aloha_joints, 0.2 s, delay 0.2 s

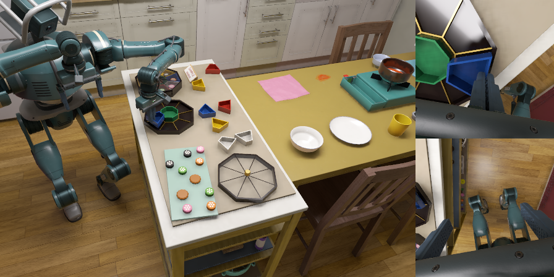R joints 125 11 -88 92 -55 97 -97, 352 21 254, 0 0 -100, 0 -100 0, 110. L joints 92 65 -84 122 95 -96 67, 376 262 66, 0 0 -100, 16 -99 0, 2. Torso joints 259. Base. Camera 1279 -212 937, -54 47 -70, 62 78 5
[1.600, 1.138, -1.461, 2.132, 1.655, -1.679, 1.162, 0.02, 2.188, 0.200, -1.537, 1.602, -0.957, 1.696, -1.689, 1.00, 0.259, 0.000, 0.000, 0.000]

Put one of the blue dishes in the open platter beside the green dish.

[1.569, 1.137, -1.475, 2.137, 1.620, -1.650, 1.165, 0.00, 2.189, 0.200, -1.537, 1.602, -0.956, 1.696, -1.689, 1.00, 0.259, 0.000, 0.000, 0.000]
